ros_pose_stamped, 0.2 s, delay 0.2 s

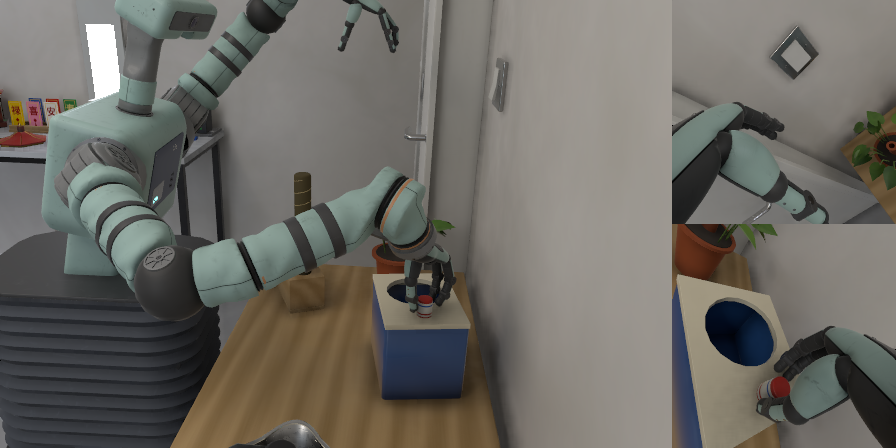R 616 -329 156, -2 1 -100, 76 65 -1, 31, tips 13 17 105, 18 61 105, 3 61 106. L 528 80 488, 0 0 -100, -100 0 0, 81, tips 13 10 103, 18 -89 104, 3 -90 105. Base. Camera 504 -1103 569, -3 93 -36, 100 3 1
right_pose: {position: {x: 0.6162, y: -0.3290, z: 0.1556}, orientation: {x: -0.416, y: -0.910, z: 0.002, w: 0.011}}
right_gripper: {position: 0.0310}
right_thumb: {thumb_x: 0.0130, thumb_y: 0.0174, thumb_z: 0.1048}
right_index: {index_x: 0.0180, index_y: 0.0610, index_z: 0.1053}
right_middle: {middle_x: 0.0032, middle_y: 0.0611, middle_z: 0.1057}
left_pose: {position: {x: 0.5276, y: 0.0796, z: 0.4877}, orientation: {x: -0.707, y: 0.707, z: 0.001, w: 0.001}}
left_gripper: {position: 0.0806}
left_thumb: {thumb_x: 0.0127, thumb_y: 0.0103, thumb_z: 0.1033}
left_index: {index_x: 0.0178, index_y: -0.0890, index_z: 0.1043}
left_middle: {middle_x: 0.0034, middle_y: -0.0895, middle_z: 0.1053}
base: {forward: 0.0000, left: 0.0000, turn_left: 0.000}

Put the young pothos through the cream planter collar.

right_pose: {position: {x: 0.6163, y: -0.3074, z: 0.2055}, orientation: {x: -0.431, y: -0.902, z: 0.002, w: 0.011}}
right_thumb: {thumb_x: 0.0128, thumb_y: 0.0176, thumb_z: 0.1048}
right_index: {index_x: 0.0179, index_y: 0.0611, index_z: 0.1052}
right_middle: {middle_x: 0.0032, middle_y: 0.0611, middle_z: 0.1056}
left_pose: {position: {x: 0.5275, y: 0.0796, z: 0.4878}, orientation: {x: -0.707, y: 0.707, z: 0.001, w: 0.001}}
base: {forward: -0.0001, left: 0.0002, turn_left: 0.000}
